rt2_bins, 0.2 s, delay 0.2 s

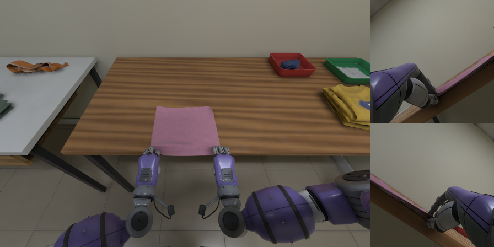R 417 -114 6, 79 0 -61, 61 0 79, 2, tips 15 44 124, 21 66 125, 4 55 127, -13 55 121. L 417 105 8, 79 0 -61, -61 0 -79, 0, tips 15 -42 125, 21 -54 127, 2 -53 127, -11 -42 119. Base. Head 0 52. Camera 168 0 506, 62 0 -78, 0 -100 0

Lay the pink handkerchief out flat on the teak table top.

0 130 128 139 128 140 128 255 128 129 128 128 127 128 128 128 128 128 128 128 130 128 138 128 140 128 255 127 134 132 128 125 130 128 127 129 127 127 129 128 128 128 128 128
